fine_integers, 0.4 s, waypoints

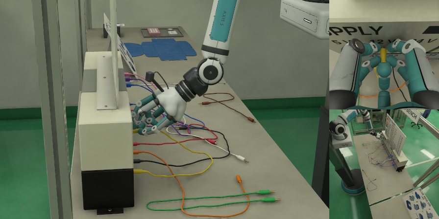R 669 234 179, 77 -2 -64, -53 -58 -62, 22, tips 0 -24 147, 23 -8 147, 7 9 143, 13 -17 93, -13 -4 143. Base. Camera 771 1524 716, -12 -93 -35, -99 13 0
66904,23356,17882,-22587,11841,-10733,2196,0,-2440,14689,2305,-785,14683,684,882,14274,1272,-1718,9336,-1322,-373,14271,0,0,0

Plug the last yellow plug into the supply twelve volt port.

67227,23347,17895,-22543,11836,-10783,2967,0,-2437,14690,2354,-700,14628,1365,1894,14163,1250,-1734,9368,-2299,-764,14150,3,5,0
